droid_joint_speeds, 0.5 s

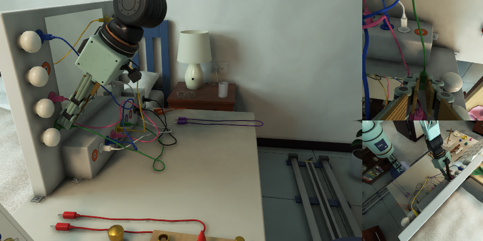R joints -17 58 101 34 -19 -20, 995 227 180, 62 0 -78, 0 100 0, 12. Torso joints 327. Camera 585 869 479, 17 -90 -41, -98 -17 -2

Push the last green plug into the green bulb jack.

[0.01, 0.02, -0.06, 0.07, 0.04, -0.08, 1.00, 0.000]
